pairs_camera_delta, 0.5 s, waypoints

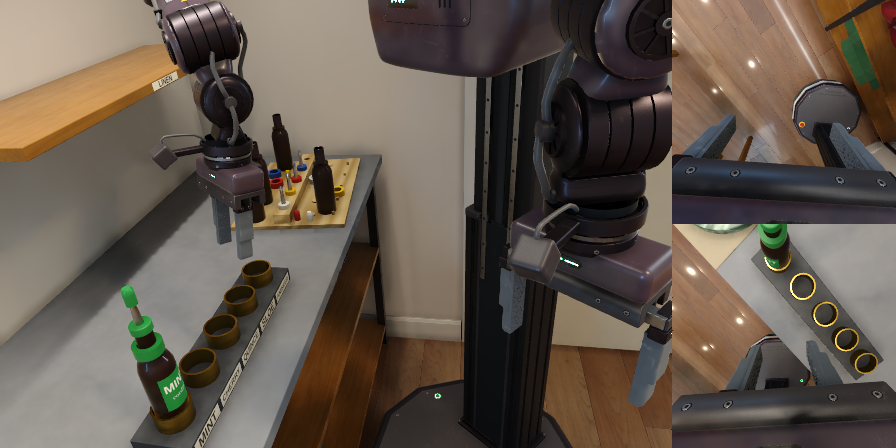R -148 27 743, -1 91 41, -63 -32 70, 51. L 208 111 452, 11 86 49, -61 -33 72, 110. Base. Camera 637, -11 -86 -49

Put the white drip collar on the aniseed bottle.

R: position x=+38 y=-83 z=+148 rotation rx=+1.4 ry=-29.1 rz=-20.9 | L: position x=+0 y=+0 z=+0 | base forward=+0 left=+0 turn_left=+0.0
